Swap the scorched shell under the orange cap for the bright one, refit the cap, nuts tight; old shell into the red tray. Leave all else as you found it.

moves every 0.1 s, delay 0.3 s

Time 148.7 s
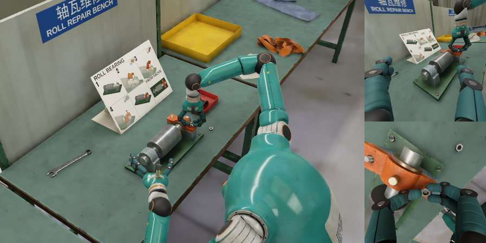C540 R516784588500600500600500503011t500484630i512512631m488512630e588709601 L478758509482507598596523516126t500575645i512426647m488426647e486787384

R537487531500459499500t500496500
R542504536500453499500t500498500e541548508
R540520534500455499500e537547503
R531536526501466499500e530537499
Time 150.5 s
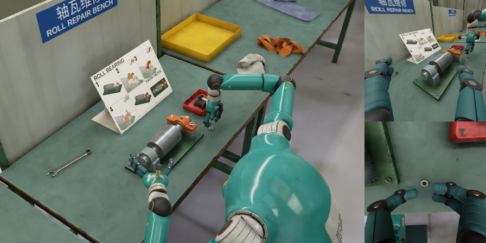C540 R540801609500600500559500581025t500478630i512521631m488520630e614739604 L478758509482507598596523516126t500575645i512426647m488426647e486787384

R500503499
hold
hold
Rt500507500i500495500m500495500
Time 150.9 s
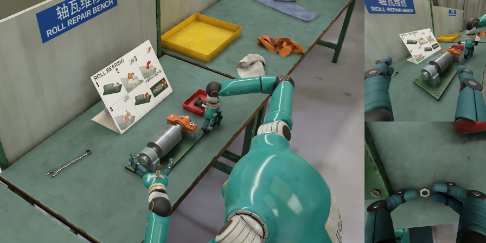C540 R540807609500600500562500578025t500478630i512521631m488520630e613738605 L478758509482507598596523516126t500575645i512426647m488426647e486787384

hold
Ri500495500
Rt500503500i500495500m500495500
Rt500502500i500495500m500495500
Rt500502500i500495500
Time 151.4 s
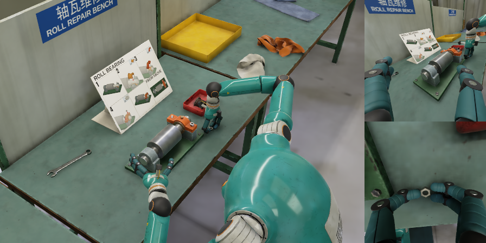C540 R540808608500600500562500578014t500485629i512516631m488516630e613739605 L478758509482507598596523516126t500575645i512426647m488426647e486787384

Rt500498500i500499500m500501500
Rt500500499i500499499m500499499
Rt500503497i500498498m500498498
Rt500505497m500497498
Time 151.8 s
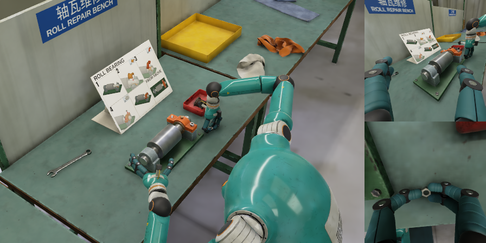C540 R540807608500600500562500578010t500485630i512512631m488513631e613739605 L478758509482507598596523516126t500575645i512426647m488426647e486787384

Rt500503498m500498499
Rt500503499i500497499m500497499
hold
Rm500496499
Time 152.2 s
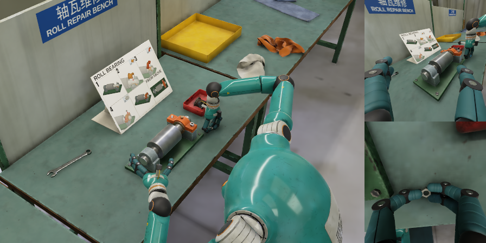C540 R540808608500600500562500578009t500486628i512512630m488512630e613739605 L478758509482507598596523516126t500575645i512426647m488426647e486787384

Rt500503499
R500497500
R499491500t500504499i500496499
R496482500500498500500m500496498
R491472499500495500500i500496498
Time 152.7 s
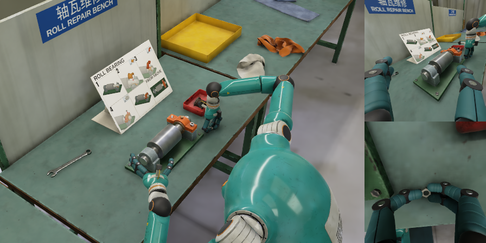C540 R540807608500600500562500578008t500486628i512512630m488512630e614739605 L478758509482507598596523516126t500575645i512426647m488426647e486787384

R486461498500492500500
R481452498500489500500
R474451497500484500500
R466456496500479500500
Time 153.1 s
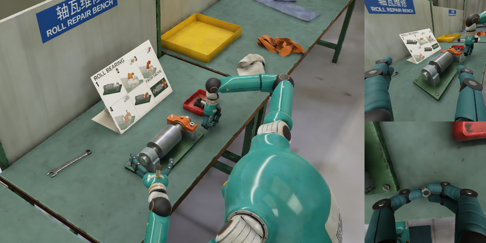C540 R537798608500600500558500581008t500487629i512512631m488512630e611736605 L478758509482507598596523516126t500575645i512426647m488426647e486787384

R456466494500474500500
R448480494500469500500
R445491494500467500500e440446475
R445497494500467500500e439468476
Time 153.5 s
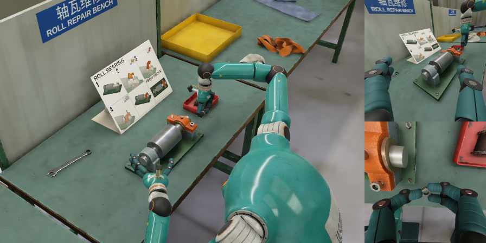C540 R525778607500600500535500594008t500487629i512512631m488512630e596717604 L478758509482507598596523516126t500575645i512426647m488426647e486787384

R452501494500471500500
R464501496500478501500
R478500498500487501500
R491500499
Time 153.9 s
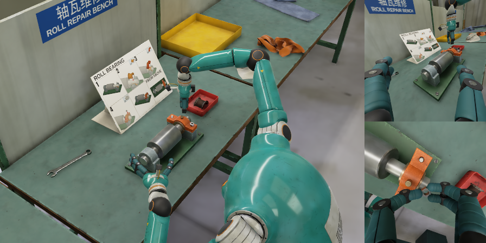C540 R502774604501600500488500599008t500487629i512512631m488512630e571700593 L478758509482507598596523516126t500575645i512426647m488426647e486787384

R499501500500499501500
hold
hold
hold
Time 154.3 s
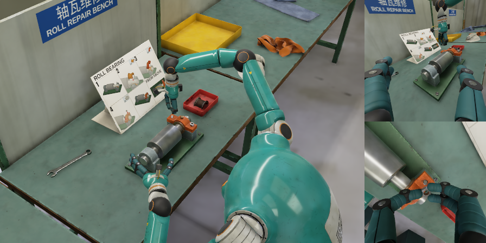C540 R494774603500600500472500596008t500487629i512512631m488512630e566700591 L478758509482507598596523516126t500575645i512426647m488426647e486787384

R500509500
R500517500
R500518500
R500515500
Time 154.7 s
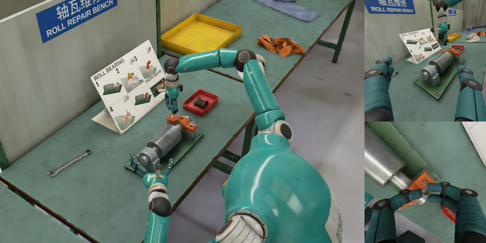C540 R494775603499600500472500596008t500487629i512512631m488512630e566700591 L478758509482507598596523516126t500575645i512426647m488426647e486787384

R500512499
R500509500500503500500
R500505500500516500500
R500501500500531500500
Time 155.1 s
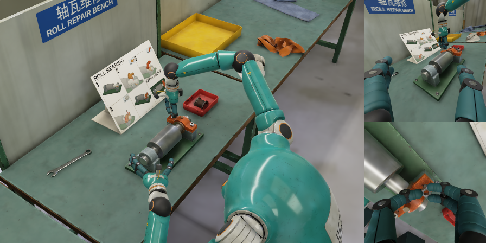C540 R494782603500600500472500596008t500487629i512512631m488512630e564702592 L478758509482507598596523516126t500575645i512426647m488426647e486787384

R500500500500539500500
R500501500500540500500e500501501
R500500500500540501500
R500501500499540501500i500496498m500494498e501501501
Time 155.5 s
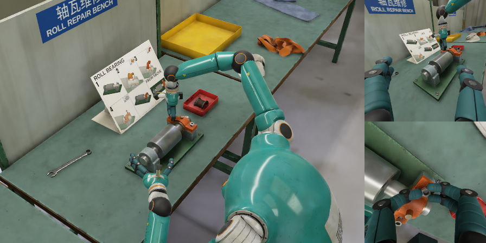C540 R494784603500600500503500600008t500486629i512511630m488512630e563701590 L478758509482507598596523516126t500575645i512426647m488426647e486787384

R500501500499540500500e501503502
R501500500500540500500
R501501499500540500500
R500501499500538500500e500502501
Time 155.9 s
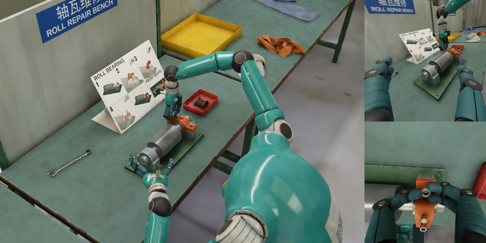C540 R494784603500600500559500581008t500486629i512511630m488512630e564702591 L478758509482507598596523516126t500575645i512426647m488426647e486787384

R500501499500524500500
hold
hold
hold
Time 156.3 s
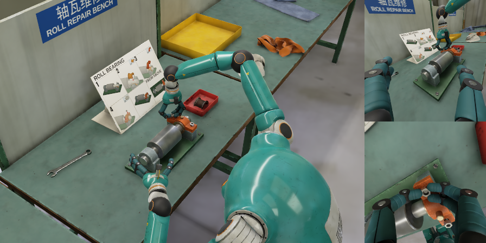C540 R494784604500600500593500538008t500486629i512511630m488511630e563702591 L478758509482507598596523516126t500575645i512426647m488426647e486787384

Rt500503499i500498499m500498499
Rt500501500i500499500m500499500
Rt500498500i500502500m500502500
R501498499t500497500i500503500m500503500
R501486499t500496500i500505500m500505500
R500473499t500494500i500508500m500508500
R500469500500500500500t500496500i500506500m500506500
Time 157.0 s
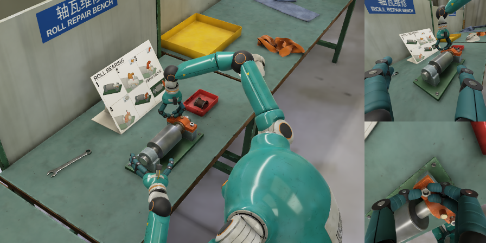C540 R494783603500600500594500535012t500484630i512513631m488513630e564702591 L478758509482507598596523516126t500575645i512426647m488426647e486787384

R500474500
R500485500
R500495500
hold
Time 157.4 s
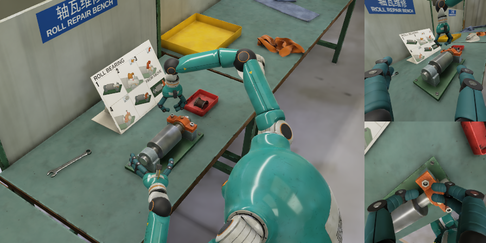C540 R494772603500600500594500535023t500479630i512520631m488519631e566699590 L478758509482507598596523516126t500575645i512426647m488426647e486787384

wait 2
Rt500494506i500506506m500506506
Rt500479515i500523515m500523515
Rt500463517i500542517m500542517
Rt500458510i500546509m500546509
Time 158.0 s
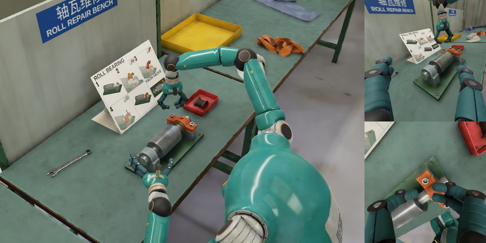C540 R494771603500600500594500535026t500478631i512521632m488521632e566698590 L478758509482507598596523516126t500575645i512426647m488426647e486787384

hold
Rt500481498i500515498m500516498
hold
Rt500495499
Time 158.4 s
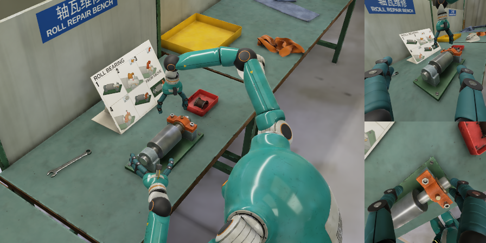C540 R494771603500600500594500535117t500434647i512569648m488569648e566698590 L478758509482507598596523516126t500575645i512426647m488426647e486787384

R500500500500498500500t500503500i500496500m500496500
R500500500500487500500t500512500i500488500m500488500
R500501501500475500500
R500501501500463500500t500510499i500490499m500490499e502507505
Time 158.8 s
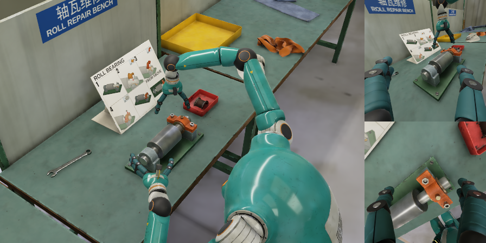C540 R494771603500600500593500536126t500426646i512572647m488573647e566698590 L478758509482507598596523516126t500575645i512426647m488426647e486787384

R500501501500454500500t500507499i500490499m500490499
R501501501500450500500t500505500i500489500m500489500
R500501500500449500500t500505500i500488500m500488500
R500502500500449499500t500506500i500488500m500487500
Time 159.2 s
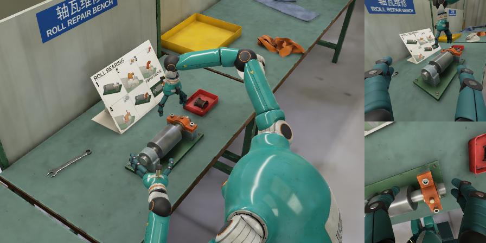C540 R494771604500600500563500577101t500440646i512558647m488559647e567701592 L478758509482507598596523516126t500575645i512426647m488426647e486787384

R500502500500449499500t500507500i500488500m500488500
R500501500500453500500t500508500i500488500m500488500
R501501501500460500500t500509500i500488500m500488500
R500500501500476500500t500509500i500488500m500488500
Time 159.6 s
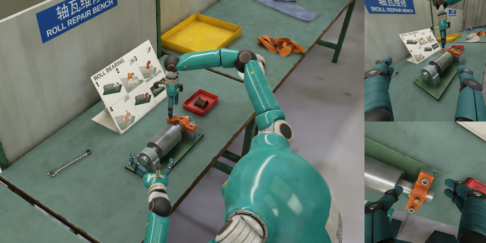C540 R494772604500600500493500600080t500447646i512544647m488544646e567702593 L478758509482507598596523516126t500575645i512426647m488426647e486787384

R500500500500491500500t500509500i500488500m500488500
Rt500509500i500488500m500488500
Rt500511500i500488500m500488500
Rt500512500i500495500m500495500
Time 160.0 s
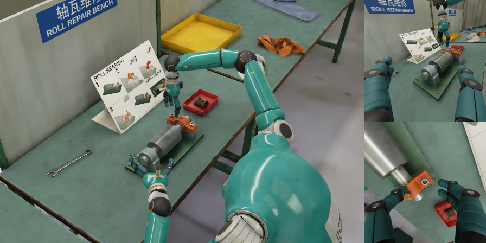C540 R494772604500600500455500589056t500457646i512530647m488530647e567703593 L478758509482507598596523516126t500575645i512426647m488426647e486787384

Rt500512500i500495500m500495500
Rt500513500i500497500m500497500
Rt500502499
Rt500504499i500495499m500494499
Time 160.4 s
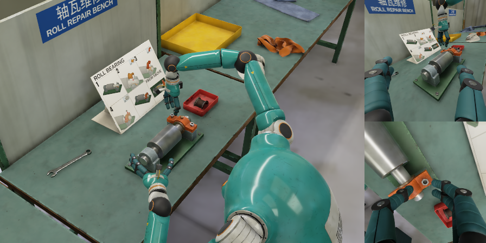C540 R494772604500600500455500590033t500471646i512520647m488521647e567703593 L478758509482507598596523516126t500575645i512426647m488426647e486787384

R500501500500497500500i500499500m500499500
R500505500500487500500t500506499i500498499m500498499e500505503
R500509500500478500500t500503500i500501500m500501500
R500512500500474500500t500499500
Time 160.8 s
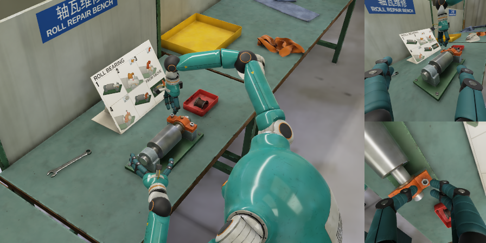C540 R494772604500600500454500589022t500477645i512516646m488516646e567703593 L478758509482507598596523516126t500575645i512426647m488426647e486787384

R499513499500476500500t500502500i500498500m500498500
R499514499500486500500t500499500i500501500m500501500
R500512500500495500500t500503500i500498500m500499500
R500507501t500505499i500497499m500497499
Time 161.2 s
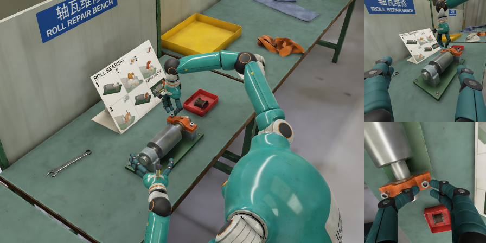C540 R494777604500600500427500568020t500479645i512516646m488516646e567705595 L478758509482507598596523516126t500575645i512426647m488426647e486787384

Rt500508498i500495498m500494498
R500500500500500500500t500500501i500503501m500502501
Ri500504501
Rt500497501i500498501m500498501
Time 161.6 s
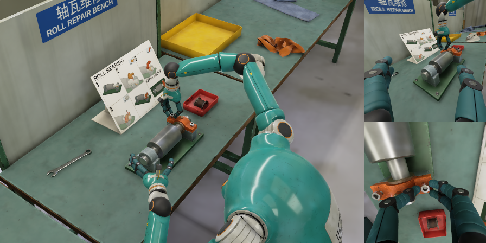C540 R494780604500600500424500565013t500483644i512513645m488513645e566706595 L478758509482507598596523516126t500575645i512426647m488426647e486787384

hold
R500500500500501500500m500495500
Ri500496500m500495500
Ri500496500m500495500
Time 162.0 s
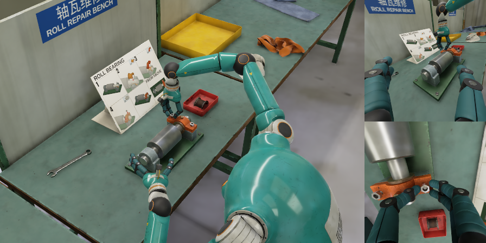C540 R494780604500600500424500565015t500481645i512513646m488513646e566706595 L478758509482507598596523516126t500575645i512426647m488426647e486787384

Ri500495500m500500499
Ri500495500m500501500
R501500499500499500500i500495500
R501500499500502500500t500502500i500498499m500498500
R500500500500510500500t500505498i500496497m500495498
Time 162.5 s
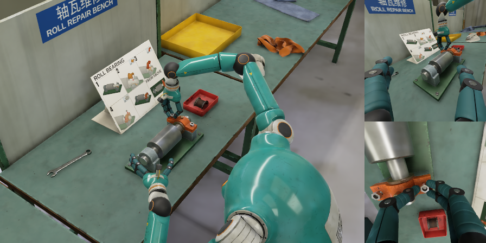C540 R494780604500600500424500565012t500481645i512509647m488511646e566706595 L478758509482507598596523516126t500575645i512426647m488426647e486787384

R500500500500521500500t500508497i500494496m500492497
R501500500500539500500t500507497i500494497
R501500500500554500500i500494498e499498499
R500499500500559500500
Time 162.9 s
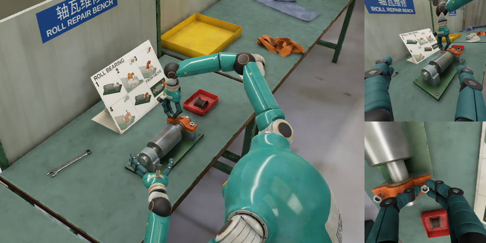C540 R494780604500600500435500576008t500483644i512508646m488510646e566706594 L478758509482507598596523516126t500575645i512426647m488426647e486787384

R500499500500560500500
R500500499500561501500
R501500499500560501500
R500499499500560500500
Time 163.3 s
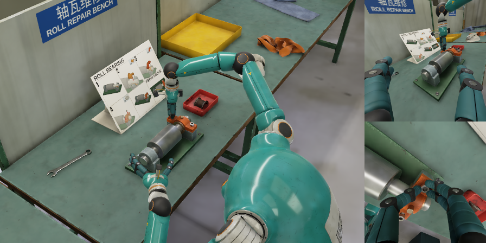C540 R494780604500600500513500599007t500484644i512507646m488509646e565704593 L478758509482507598596523516126t500575645i512426647m488426647e486787384

R500499499500560500500e497496496
R500499499500560500500
R500500499500561501500
R499499499500560501500
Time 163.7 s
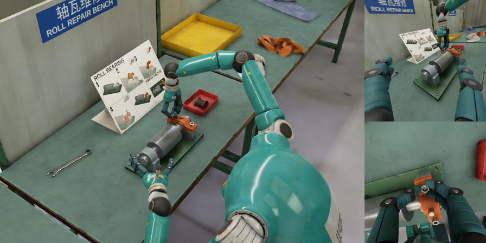C540 R494780604500600500585499552007t500484644i512508646m488509646e564701591 L478758509482507598596523516126t500575645i512426647m488426647e486787384

R499499499500560500500
R499500499500560500500
R499499499500560500500e496492493
R499499500500559501500e499497498
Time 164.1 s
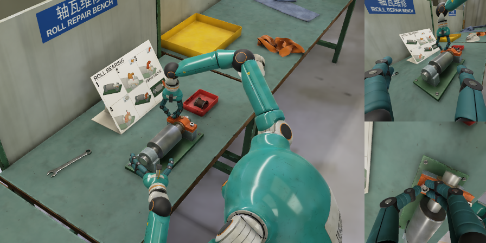C540 R494780604500600500594500465007t500484644i512507646m488509646e563698589 L478758509482507598596523516126t500575645i512426647m488426647e485787384

R499500500500558501500e498499499
R499500500500558500500e500501500
R499500500500557500500
R499500500500557500500e500499499
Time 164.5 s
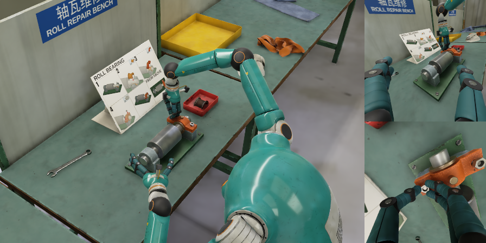C540 R494780604500600500533500406007t500484644i512507646m488509646e562696587 L478758509482507598596523516126t500575645i512426647m488426647e486787384

R500499500500558500500e503501502
R500500501500558500500e500500500
R500500501500556500500e499499499
R500499500500538500500e501501501
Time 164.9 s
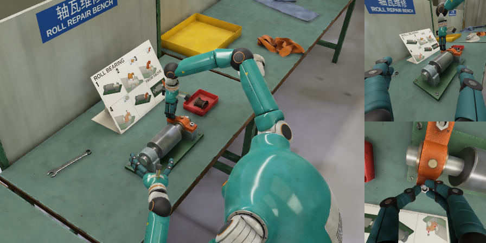C540 R494780603500600500450500413007t500484644i512507646m488509646e562696587 L478758509482507598596523516126t500575645i512426647m488426647e486787384

R500500500500516500500
Rt500504499i500496498m500497499
hold
Rt500503499i500497498
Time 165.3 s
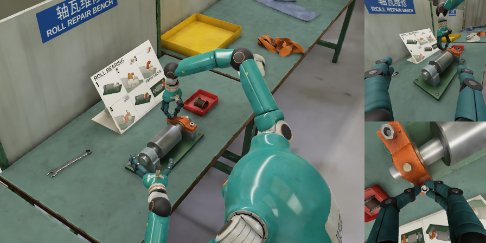C540 R494780603500600500412500453007t500484644i512507646m488509646e562696587 L478758509482507598596523516126t500575645i512426647m488426647e486787384

R500499501t500502499i500499499m500499499
R500498501500499500500t500500499i500501500m500501500e503503504
R500497500500494500500t500498500i500501500m500502500e505506507
R500496500500486500500t500497500i500503500m500503500e507509509
R501498501500469500500t500497500e507511510
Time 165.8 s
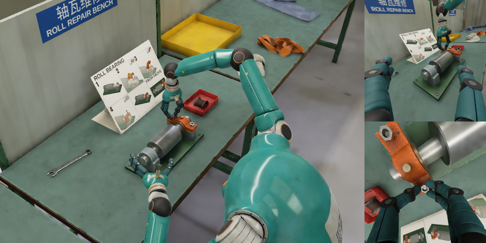C540 R494780603500600500412500452009t500483644i512508646m488510646e562697587 L478758509482507598596523516126t500575645i512426647m488426647e486787384

R500499501500452500500t500499500
R500499500500443500500t500502500i500507500m500505500
R500500499500440500500
R500500499500440500500t500501501e503508506
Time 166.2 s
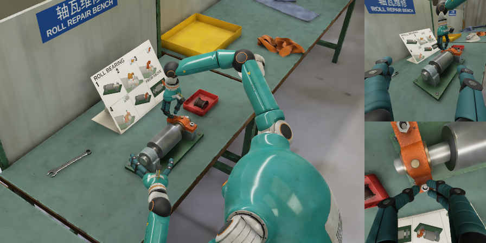C540 R494779604500600500441500419014t500480644i512511646m488512646e565700591 L478758509482507598596523516126t500575645i512426647m488426647e486787384

R500500500500440500500
R500500501500440500500m500501500
R500500500500440500500
R500500500500440500500
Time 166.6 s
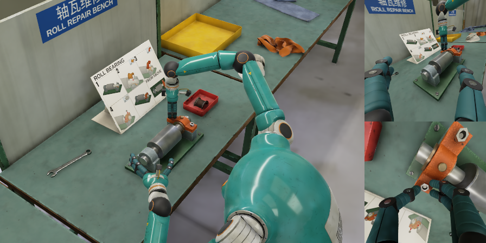C540 R494779603500600500525500403018t500482645i512517646m488517646e566703593 L478758509482507598596523516126t500575645i512426647m488426647e486787384

R500500500500440500500e502507504
R500500500500440500500
R500501500500440500500
R500500500500440500500
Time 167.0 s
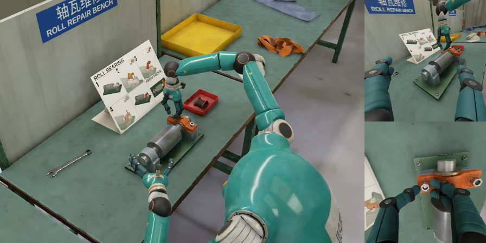C540 R494779604500600500591500459018t500482645i512517646m488517646e566705594 L478758509482507598596523516126t500575645i512426647m488426647e486787384

R500500500500440500500
R500500500500440500500e501505503
R500500500500440500500
R500500500500440500500
